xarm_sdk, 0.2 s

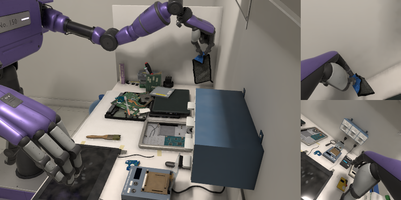R 658 -681 260, 0 0 -100, 100 0 0, 168, tips 26 -19 216, 37 182 218, 7 183 219, -22 184 213, -49 181 180. L 1107 351 298, 7 25 -97, -97 -20 -12, 0, tips 26 -71 216, 28 -100 218, 11 -79 110, -18 -76 98, -39 -74 89. Camera 1042 -1152 725, -15 88 -46, 99 17 0
right.set_servo_cartesian([657.8, -680.9, 259.8, -179.7, 0.0, 89.9])
right.set_gripper_position(850)
right.move_thumb(26.3, -18.6, 216.2)
right.move_index(36.8, 182.5, 218.3)
right.move_middle(7.0, 183.2, 219.3)
right.move_ring(-21.9, 183.9, 212.8)
right.move_little(-49.0, 180.8, 180.0)
left.set_servo_cartesian([1106.6, 350.9, 298.0, -173.1, 13.1, -77.1])
left.set_gripper_position(0)
left.move_thumb(26.1, -70.6, 215.5)
left.move_index(28.1, -99.7, 217.5)
left.move_middle(11.5, -78.6, 109.7)
left.move_ring(-17.8, -75.5, 97.9)
left.move_little(-38.6, -73.5, 88.7)

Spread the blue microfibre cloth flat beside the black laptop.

right.set_servo_cartesian([657.4, -681.6, 259.6, -179.8, -0.1, 89.8])
right.move_thumb(26.1, -18.5, 216.2)
right.move_index(36.9, 182.3, 218.3)
right.move_middle(6.9, 183.1, 219.3)
right.move_ring(-22.0, 183.8, 212.8)
right.move_little(-49.1, 180.7, 180.0)
left.set_servo_cartesian([1105.2, 357.5, 294.6, -173.0, 13.7, -76.5])
left.set_gripper_position(2)
left.move_thumb(27.0, -74.8, 214.3)
left.move_index(28.5, -93.7, 215.6)
left.move_middle(11.3, -78.2, 110.1)
left.move_ring(-18.4, -75.2, 98.2)
left.move_little(-37.7, -73.4, 88.7)
